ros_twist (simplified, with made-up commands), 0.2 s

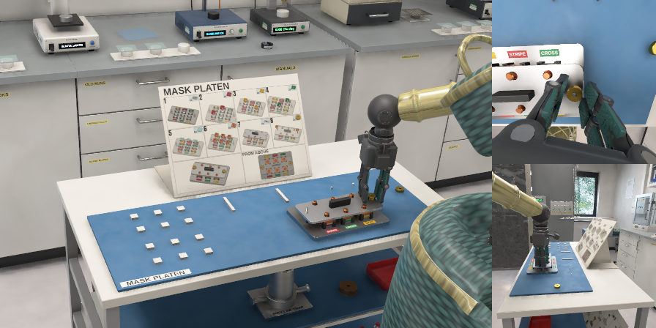R 671 -275 69, 1 1 -100, -38 -93 -1, 30. Camera -551 823 963, 77 -45 -46, -48 -88 6

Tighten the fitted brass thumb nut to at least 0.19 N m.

twist: {linear: {x: 0.001, y: -0.002, z: 0.001}, angular: {x: 0.00, y: 0.00, z: 0.01}}
gripper: {position: 0.011}
